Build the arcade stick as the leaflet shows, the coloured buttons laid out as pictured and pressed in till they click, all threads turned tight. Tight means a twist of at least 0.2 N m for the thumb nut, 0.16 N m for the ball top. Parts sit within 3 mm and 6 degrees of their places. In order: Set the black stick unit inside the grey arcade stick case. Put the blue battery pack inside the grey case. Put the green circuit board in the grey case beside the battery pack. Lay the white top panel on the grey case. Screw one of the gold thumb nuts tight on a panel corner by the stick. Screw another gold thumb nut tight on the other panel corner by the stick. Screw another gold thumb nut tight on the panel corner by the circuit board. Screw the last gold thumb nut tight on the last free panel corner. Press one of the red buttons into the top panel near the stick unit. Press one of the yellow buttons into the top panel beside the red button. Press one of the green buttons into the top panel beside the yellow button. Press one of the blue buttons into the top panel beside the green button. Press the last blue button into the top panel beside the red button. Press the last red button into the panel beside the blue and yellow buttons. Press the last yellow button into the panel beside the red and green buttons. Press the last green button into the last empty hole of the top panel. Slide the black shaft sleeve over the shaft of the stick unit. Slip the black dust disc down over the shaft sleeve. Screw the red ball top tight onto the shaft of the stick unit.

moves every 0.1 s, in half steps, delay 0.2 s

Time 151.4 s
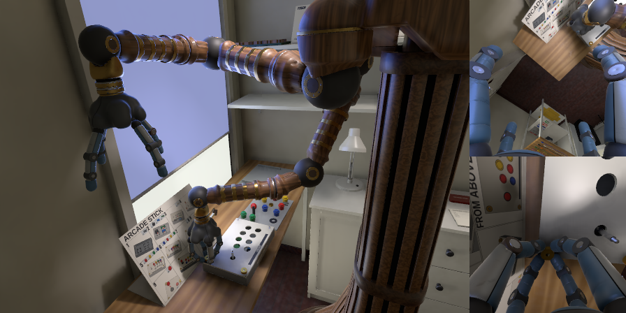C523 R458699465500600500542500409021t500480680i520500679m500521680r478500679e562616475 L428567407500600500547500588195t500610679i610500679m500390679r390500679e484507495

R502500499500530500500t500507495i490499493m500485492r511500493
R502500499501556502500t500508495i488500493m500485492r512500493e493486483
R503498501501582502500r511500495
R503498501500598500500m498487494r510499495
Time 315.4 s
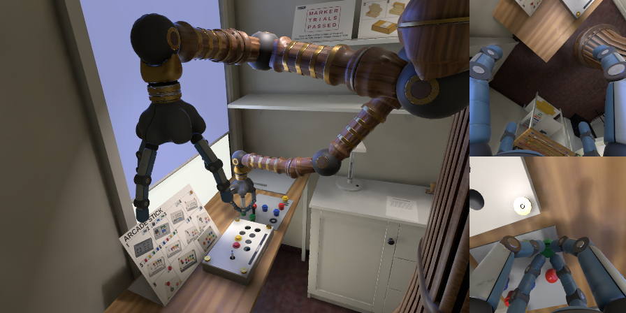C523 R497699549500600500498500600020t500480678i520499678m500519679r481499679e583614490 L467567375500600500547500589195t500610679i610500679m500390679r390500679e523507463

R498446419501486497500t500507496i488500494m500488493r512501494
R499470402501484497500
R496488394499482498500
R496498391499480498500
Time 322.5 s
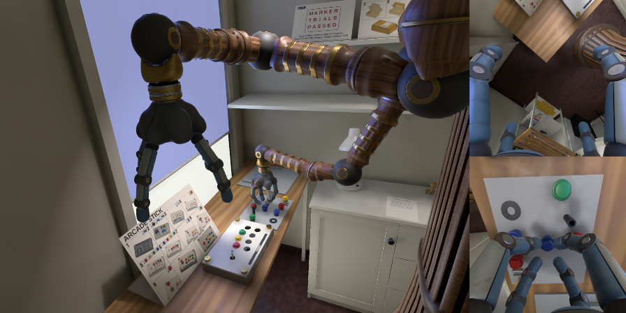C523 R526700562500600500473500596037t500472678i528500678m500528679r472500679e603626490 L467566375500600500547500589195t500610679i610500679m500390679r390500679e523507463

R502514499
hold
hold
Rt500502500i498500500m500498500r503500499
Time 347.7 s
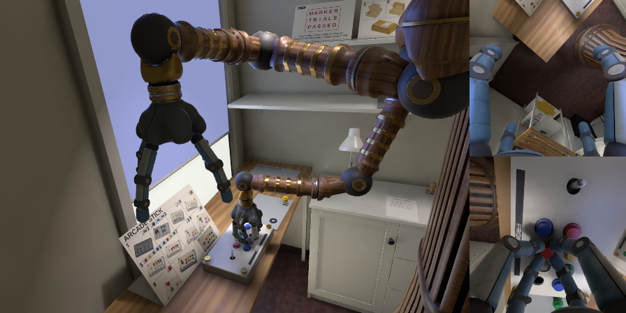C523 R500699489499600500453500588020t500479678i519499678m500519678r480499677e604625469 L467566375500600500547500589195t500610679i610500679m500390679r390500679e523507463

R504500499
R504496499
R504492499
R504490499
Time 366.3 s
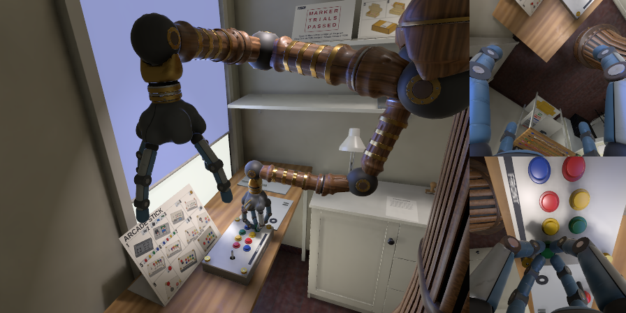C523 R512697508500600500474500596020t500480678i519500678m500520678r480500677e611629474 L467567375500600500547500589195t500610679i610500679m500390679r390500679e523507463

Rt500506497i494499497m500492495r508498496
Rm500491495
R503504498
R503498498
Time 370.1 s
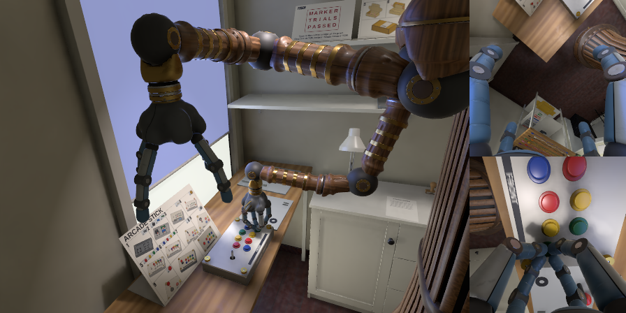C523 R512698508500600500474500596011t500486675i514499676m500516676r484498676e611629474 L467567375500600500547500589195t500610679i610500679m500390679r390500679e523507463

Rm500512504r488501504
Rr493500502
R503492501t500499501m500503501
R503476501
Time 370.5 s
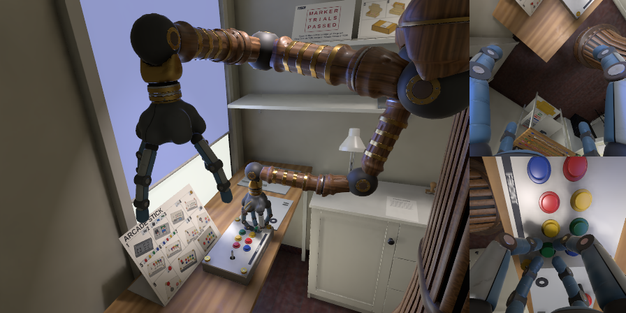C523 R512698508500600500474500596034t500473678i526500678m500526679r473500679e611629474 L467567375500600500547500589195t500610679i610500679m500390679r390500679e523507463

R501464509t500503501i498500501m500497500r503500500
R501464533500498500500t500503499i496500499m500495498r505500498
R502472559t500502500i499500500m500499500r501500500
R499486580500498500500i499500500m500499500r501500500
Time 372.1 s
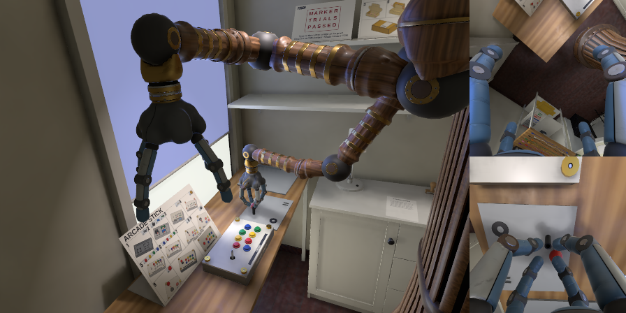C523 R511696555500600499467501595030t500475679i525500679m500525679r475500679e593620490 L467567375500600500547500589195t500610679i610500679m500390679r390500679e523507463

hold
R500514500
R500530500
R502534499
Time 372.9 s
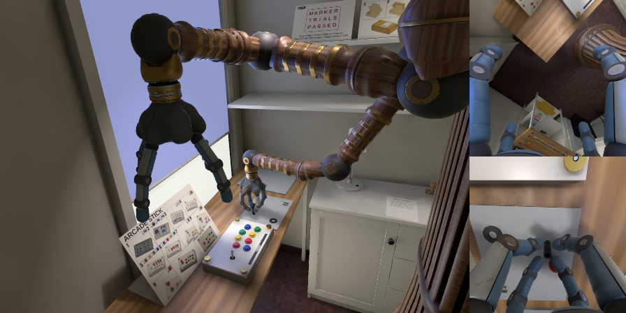C523 R510704555500600500468500595030t500475679i525500679m500525679r475500679e593620491 L467567375500600500547500589195t500610679i610500679m500390679r390500679e523507463

Rt500504500i497500500m500497500r503500500
Rt500506500i495500500m500495500r505500500
R502500499t500506500i495500500r505500500
Rt500506500i495500500m500495500r505500500
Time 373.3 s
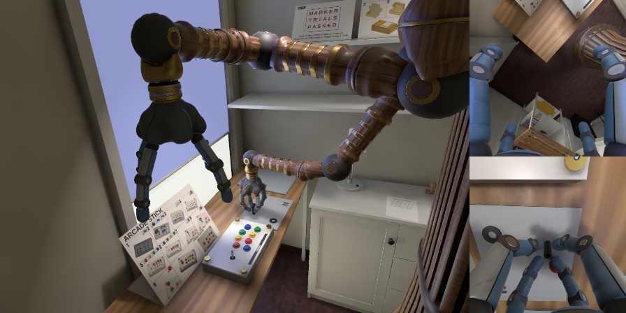C523 R511704555500600500468500595027t500477679i524500679m500524679r476500679e593620491 L467567375500600500546500589195t500610679i610500679m500390679r390500679e523507463

Rt500506500i495500500m500495500r505500500
Rt500506500i494500500m500495500r505500500
Rt500506500i494500500m500494500r506500500
Rt500501499i494500499m500499499r506500499
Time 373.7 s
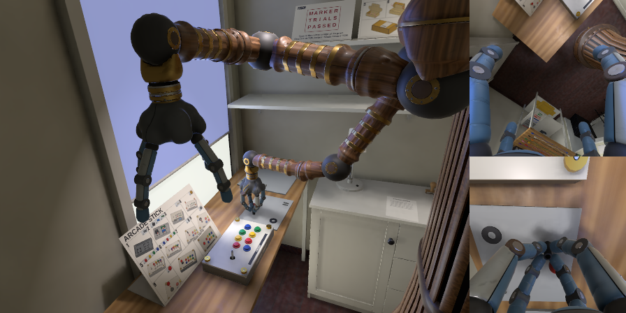C523 R510704555500600500468500595013t500485680i518500679m500518679r482500679e593620491 L467567375500600500547500589195t500610679i610500679m500390679r390500679e523507463

Rt500503498i497500498m500497498r502500498
Rt500506497i493500496m500492496r506500496
Rt500509496i489500494m500488494r510500494
Rt500510495i487500493m500486493r513500493
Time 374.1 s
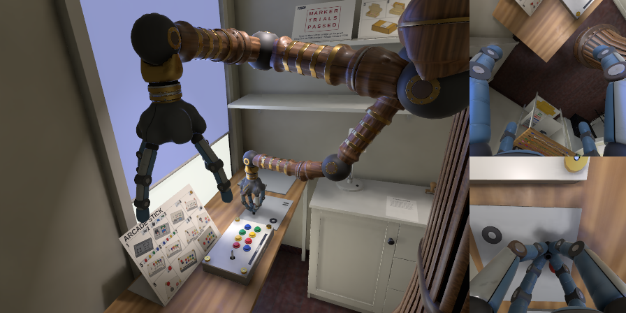C523 R510704555500600500468500595011t500486679i515500680m500517679r484500679e593620491 L467567375500600500546500589195t500610679i610500679m500390679r390500679e523507463

Ri488500493
hold
hold
R503478498
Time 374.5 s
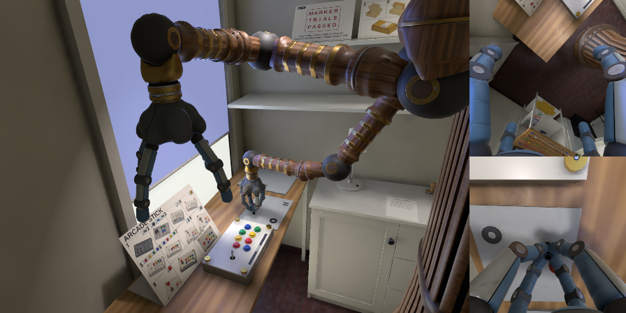C523 R510704555500600500468500595009t500488679i514500679m500516679r485500679e593620491 L467567375500600500547500589195t500610679i610500679m500390679r390500679e523507463

R502456496
R497438481
R491432462
R482444435
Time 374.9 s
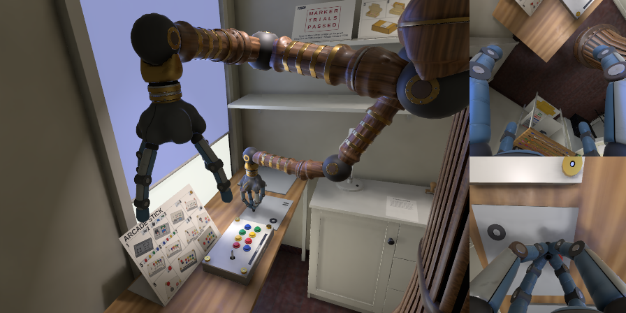C523 R510698554499600500468500595009t500488679i514500679m500516679r485501679e593620490 L467567375500600500547500589195t500610679i610500679m500390679r390500679e523507463

R477464412499498498500e491494462
R472476401
R470482399
R473486400499498498500
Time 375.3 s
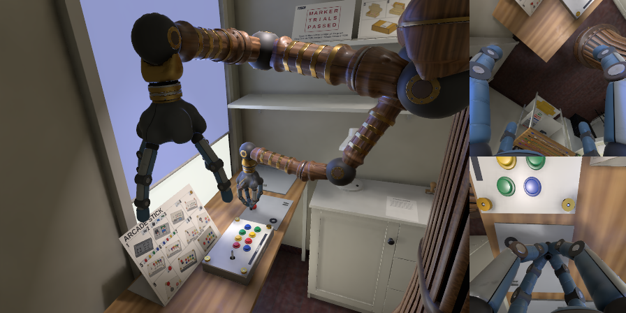C523 R506687539499600500467500594008t500488679i514500679m500516679r485501679e594621483 L467566375500600500546500589195t500610679i610500679m500390679r390500679e523507463

R476486400
R474484401500498500500
R473484403
R473484400498498501500
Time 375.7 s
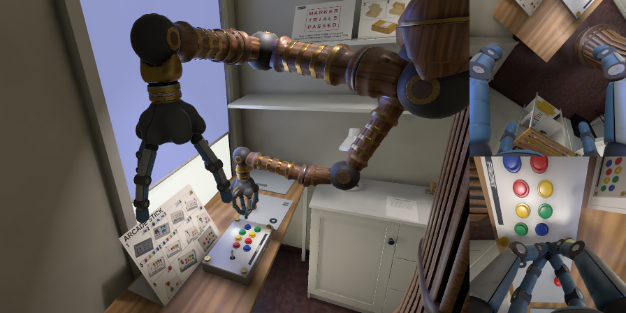C523 R499684517500600500466500594008t500488679i514500679m500516679r485501679e595621475 L467567375500600500547500589195t500610679i610500679m500390679r390500679e523507463

R474484401m499487493r512499494
R474486401
R474484401499498498500e476478461
R474482401e475474459
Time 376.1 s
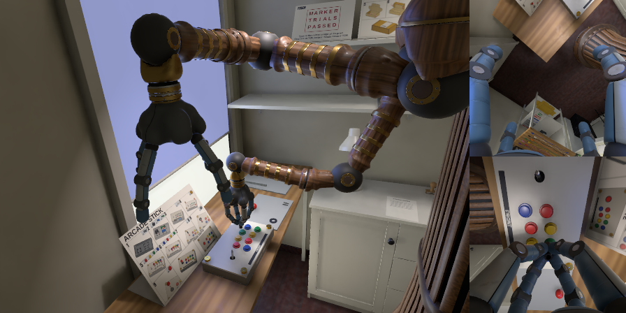C523 R492681495500600500465499594008t500488679i514500679m500516679r485500679e594619468 L467567375500600500547500589195t500610679i610500679m500390679r390500679e523507463

R475484403498498501500e477474462
R477488412
R481494426500498500500
R489508455500498500500
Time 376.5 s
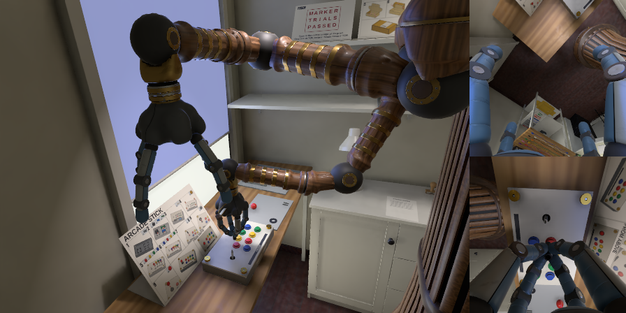C523 R486678474500600500464500593008t500488679i514500679m500516679r485500679e590615459 L467567375500600500547500589195t500610679i610500679m500390679r390500679e523507463

R498522482
R503520498
hold
hold
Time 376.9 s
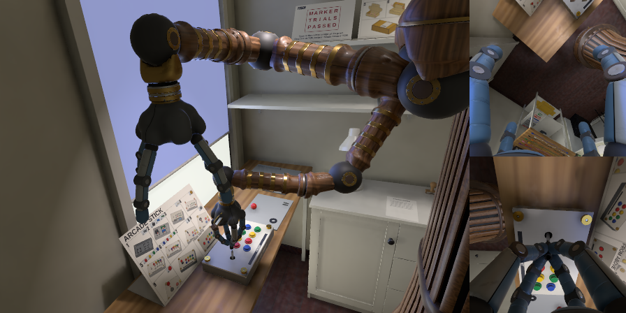C523 R483681465501600501463500593008t500488679i514500679m500516679r485500679e588612456 L467567375500600500546500589195t500610679i610500679m500390679r390500679e523507463

hold
hold
hold
hold
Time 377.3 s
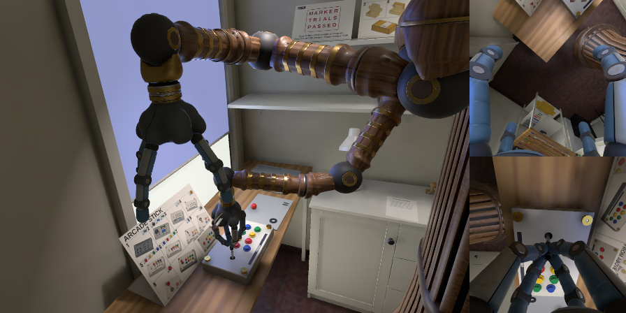C523 R483681465500600500463500593008t500488679i514500679m500516679r485500679e588613456 L467567375500600500547500589195t500610679i610500679m500390679r390500679e523507463

R502496503
hold
hold
hold
R506504501501500502500
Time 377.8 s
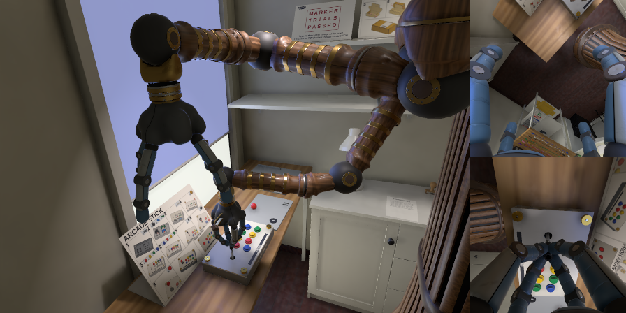C523 R483681465500600500463500593008t500488679i514500679m500516679r485500679e588613456 L467567375500600500547500589195t500610679i610500679m500390679r390500679e523507463

R506510501
R506512501
R503510501
hold
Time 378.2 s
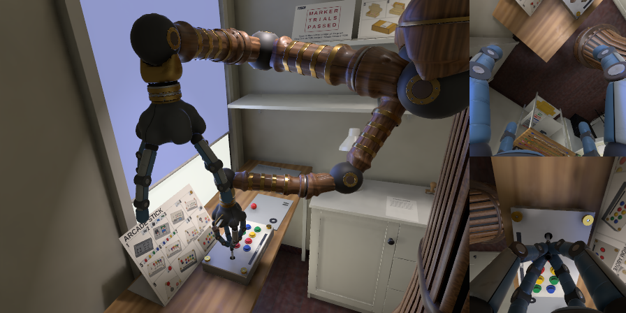C523 R484683465500600501463499593008t500488679i514500679m500516679r485500679e589613456 L467567375500600500547500589195t500610679i610500679m500390679r390500679e523507463

hold
hold
R502498506493500497500
R500500510487500495500
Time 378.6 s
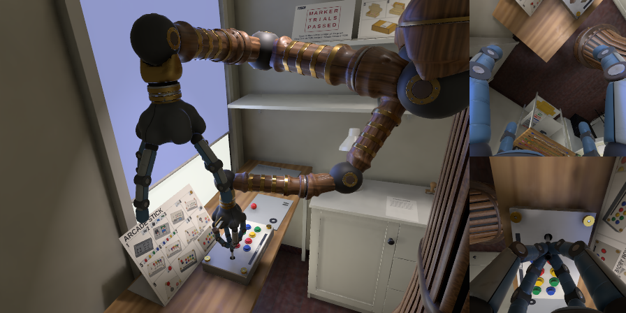C523 R483684465500600501463499593008t500488679i514500679m500516679r485500679e588613456 L467567375500600500547500589195t500610679i610500679m500390679r390500679e523507463

R500502510484500494500
R500504510487500495500i489501494r512499493
R502504506492500498500
R504504502
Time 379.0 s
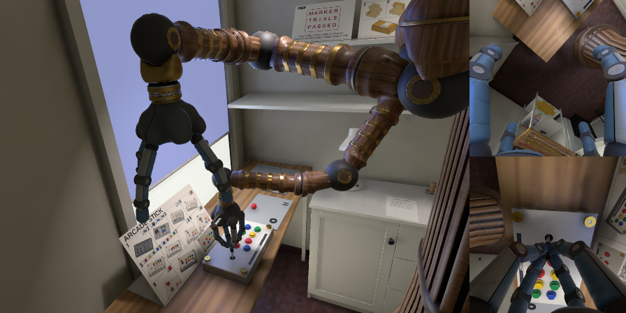C523 R483685467504600492463509592008t500488679i514500679m500516679r485500679e585611458 L467567375500600500546500589195t500610679i610500679m500390679r390500679e523507463

R506504498500500500500
R505500497
R505500497
R503498498501500502500
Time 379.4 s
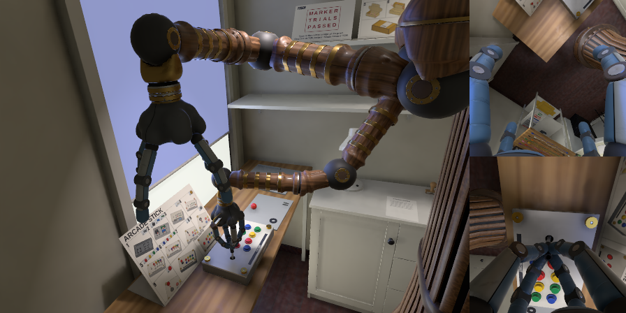C523 R483686467504599489463511592008t500488679i514501679m500516679r485500679e584611459 L467567375500600500547500589195t500610679i610500679m500390679r390500679e523507463

R505500497507500503500
R507500496512500504500
R506502494514500507500
R506502494514500507500
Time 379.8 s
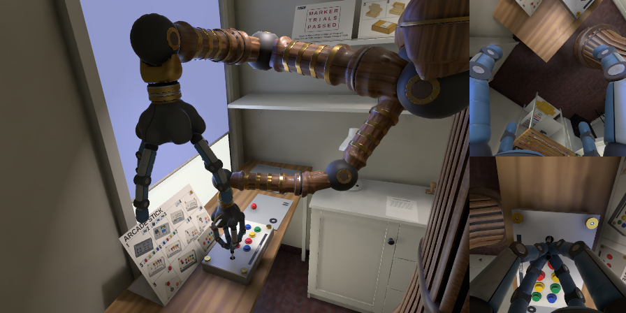C523 R483686466503600493463508592008t500488679i514501679m500516679r485500679e585611458 L467567375500600500547500589195t500610679i610500679m500390679r390500679e523507463

hold
hold
hold
R501512502
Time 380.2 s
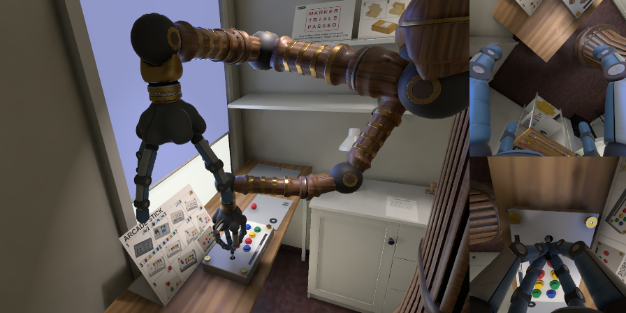C523 R484687465500600501463499593008t500488679i514501679m500516679r485500679e589613457 L467567375500600500546500589195t500610679i610500679m500390679r390500679e523507463

R503524501
R506528501
R504528502
R503528501
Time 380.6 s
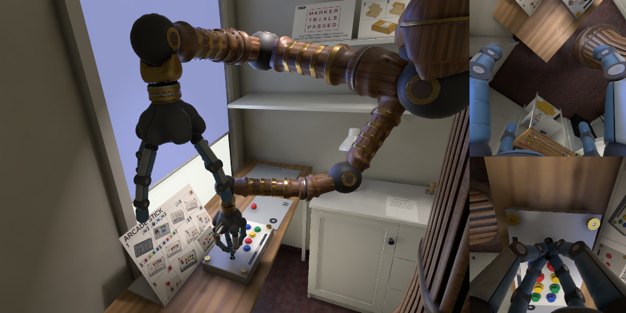C523 R483690465500600501463499593008t500488679i514501679m500516679r485500679e588613457 L467567375500600500547500589195t500610679i610500679m500390679r390500679e523507463

R503526501
R504514502
hold
R503498501
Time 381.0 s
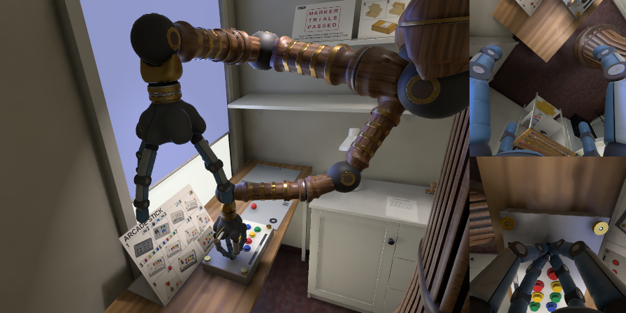C523 R484697465500600501463499593008t500488679i514501679m500516679r485500679e588613458 L467567375500600500546500589195t500610679i610500679m500390679r390500679e523507463

Ri489499494r512500493
Rt500507496i492500496m500490495r509500495
Rt500502499i497500499m500497499r503500499
Rt500499500i501500500m500501500r499500500
Rt500499500m500501500r499500500
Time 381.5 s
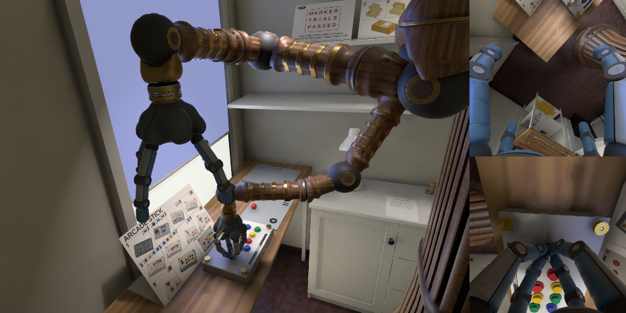C523 R484697465500600501463499593009t500488679i514500679m500516679r485500679e588613458 L467567375500600500547500589195t500610679i610500679m500390679r390500679e523507463

Rt500498499i502500499m500502499r498500499
Rt500498499i502500499m500502499r498500499
Rt500493500i506500500m500506500r494500500
Rt500493500i506500500m500506500r494500500
Rm500503500r497500500
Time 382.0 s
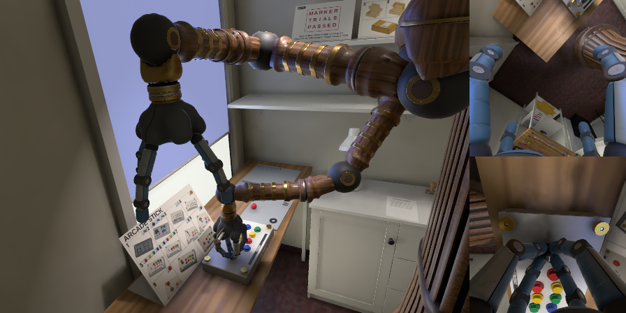C523 R484697465500600501463499593015t500484679i517500678m500519679r482500678e588613458 L467567375500600500547500589195t500610679i610500679m500390679r390500679e523507463

Ri502500500r499500500
R503494501m500499500
R503480501
R503462501
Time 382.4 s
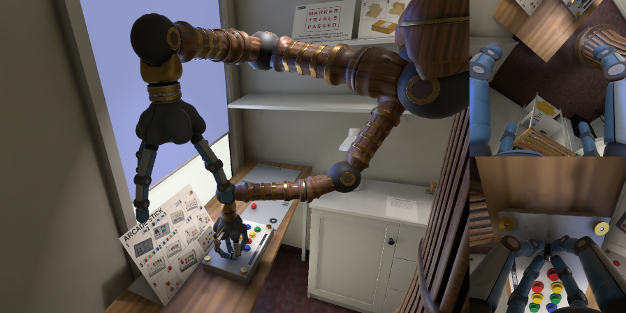C523 R484697465500600501463499593025t500478679i522500679m500523679r478500678e588613458 L467567375500600500547500589195t500610679i610500679m500390679r390500679e523507463

R507450503
R511448509t500497500i503500500m500503500r497500500
R526460535t500492500i509500500m500508500r491500500
R544478562t500492500m500508500e525522515
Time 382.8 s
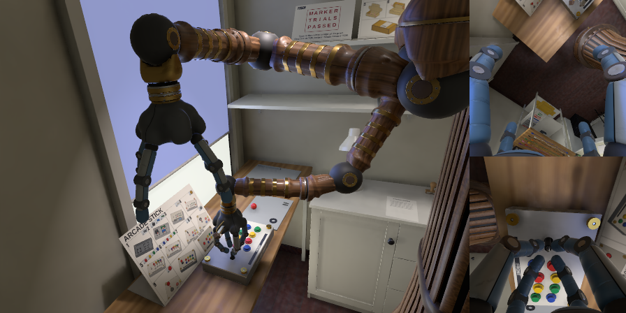C523 R484688466499600501463499593025t500478679i522500679m500522679r478500678e589614458 L467567375500600500547500589195t500610679i610500679m500390679r390500679e523507463

R555492578
R559498583
R560500585
R560500585
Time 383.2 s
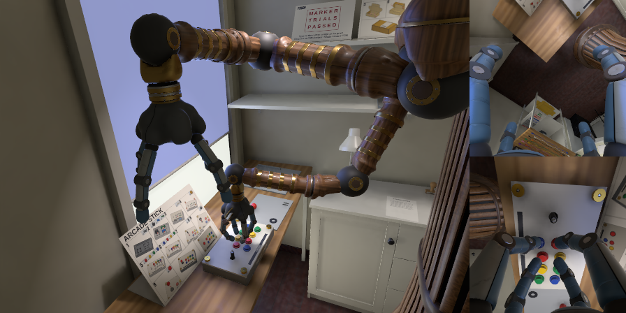C523 R493684479499600501463499593041t500470679i530500679m500530679r470500678e596619461 L467567375500600500547500589195t500610679i610500679m500390679r390500679e523507463

R562500584
R560500585
R559500583
R559500583
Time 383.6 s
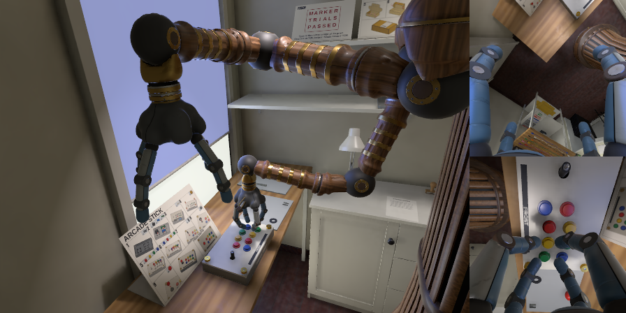C523 R506684497499600501463499593041t500469679i531500679m500530679r469500679e606626469 L467567375500600500547500589195t500610679i610500679m500390679r390500679e523507463

R561500582
R560500582e522508521
R559502583
R558506582
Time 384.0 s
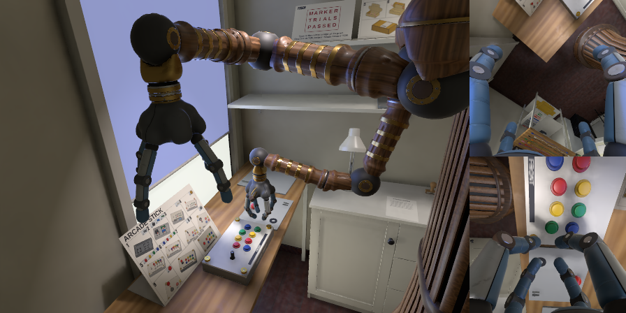C523 R519684515499600500463499593041t500469679i531500679m500530679r469500679e615630476 L467567375500600500547500589195t500610679i610500679m500390679r390500679e522507462

R554522577499500498500
R548538564
R533556545
R523566528
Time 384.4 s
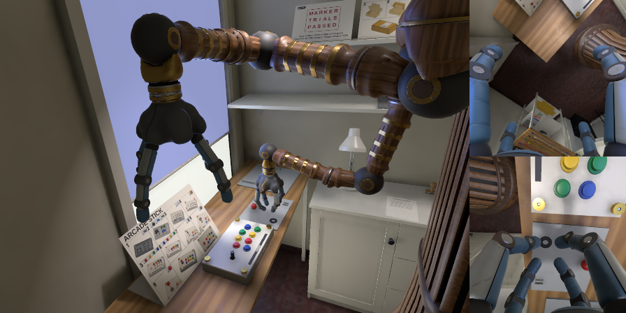C523 R531688532500600499462501593041t500469679i531500679m500530679r469500679e621632481 L467567375500600500546500589195t500610679i610500679m500390679r390500679e522507463

R512558511
R504542502
R502522499
hold
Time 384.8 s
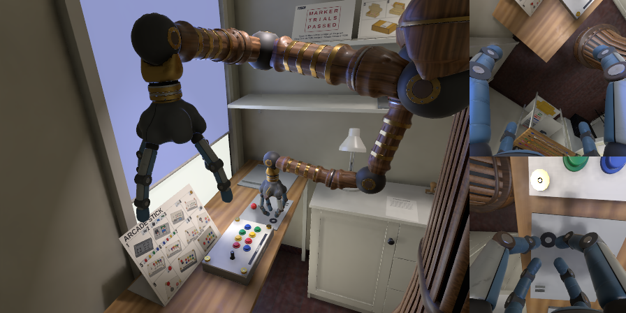C523 R535701538500600499462501593041t500469679i531500679m500530679r469500679e624633484 L467566375500600500547500589195t500610679i610500679m500390679r390500679e523507463

hold
hold
R502514499
R501530497
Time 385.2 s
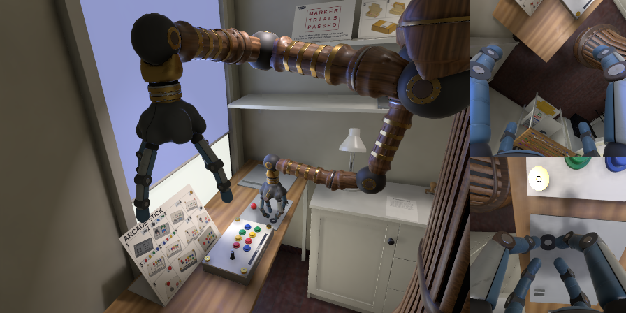C523 R535702538500600500462500593041t500469679i531500679m500530679r469500679e625633484 L467567375500600500547500589195t500610679i610500679m500390679r390500679e523507463

R501534497
R502530499
R503516501
hold
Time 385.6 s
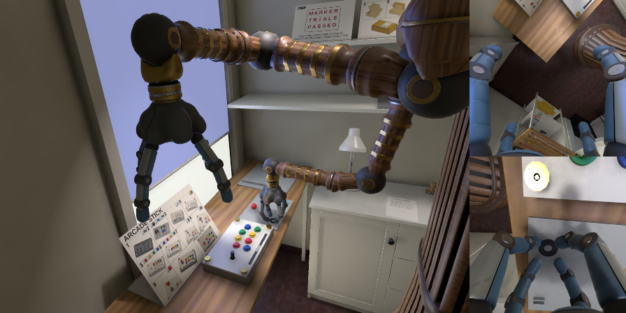C523 R534709537500600500462500593041t500469679i531500679m500530679r469500679e624633484 L467567375500600500547500589195t500610679i610500679m500390679r390500679e523507463

R502500499
Rt500503500i498500500m500498500r502500500
Rt500505500i496500500m500496500r504500500
Rt500505500i496500500
Rt500505500i495500500m500496500r504500500
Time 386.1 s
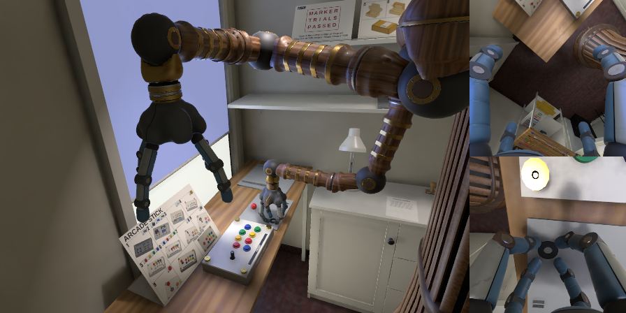C523 R534710537500600500462500593040t500470679i530500679m500530679r469500679e624633484 L467566375500600500547500589195t500610679i610500679m500390679r390500679e523507463

Rt500505500i495500500m500496500r504500500
Rt500505500i495500500m500496500r504500500
Rt500505500i495500500m500495500r505500500
Rt500505500i495500500m500495500r505500500
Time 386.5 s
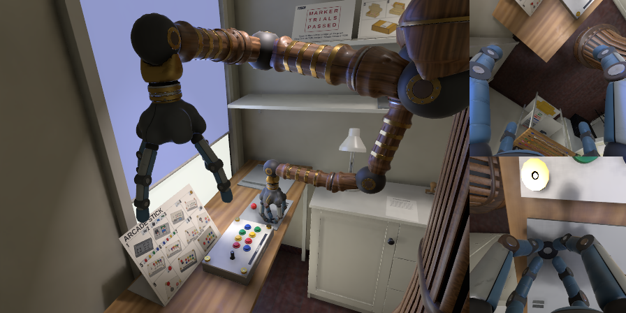C523 R534710537500600500462500593028t500477679i525500679m500525679r474500679e624633484 L467567375500600500547500589195t500610679i610500679m500390679r390500679e523507463

Rt500505500i495500500m500495500r505500500
Rt500505500i498500500m500494500r501500500
Rt500502499i496500498m500496498r504500498
Rt500504497i493500496m500493496r507500496
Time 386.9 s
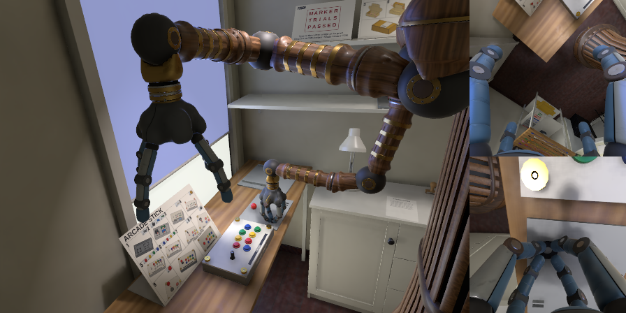C523 R534710538500600500462500593020t500482679i521500680m500522680r478500680e624633484 L467567375500600500547500589195t500610679i610500679m500390679r390500679e523507463

hold
Rm500493496
hold
hold
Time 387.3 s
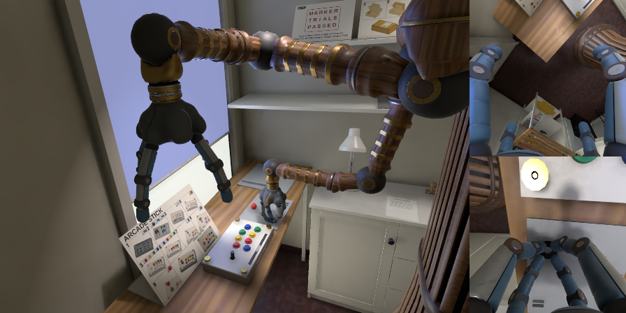C523 R534710538500600500463500593020t500482679i521500679m500522680r478500679e624633484 L467567375500600500547500589195t500610679i610500679m500390679r390500679e522507463

R504482499
R503458498
R501432497
R498416494m500497499
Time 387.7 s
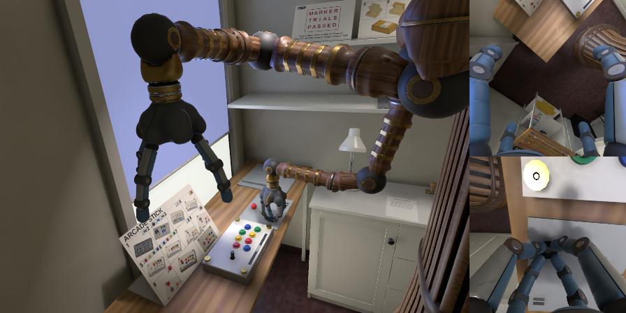C523 R534707537500600500462500593015t500485678i519500679m500519678r480500678e625633484 L467567375500600500547500589195t500610679i610500679m500390679r390500679e523507463

R487412477e472494483
R475418459t500501502i500500503m500501503r500500503
R457440437m500500503
R446466421t500502501i499500502m500499502r501500502
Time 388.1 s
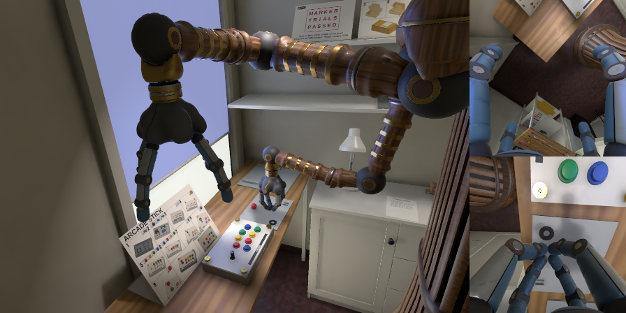C523 R532690534499600500462500593008t500486677i514500676m500515676r485500676e624633483 L467566375500600500546500589195t500610679i610500679m500390679r390500679e523507463

R439484411t500505500i495500500m500495500r505500500
R444494414500498500500t500505500i494500500m500494500r505500500
R468498449t500505500i494500500m500494500r505500500
R493498486t500505499i493499499m500494499r506500499
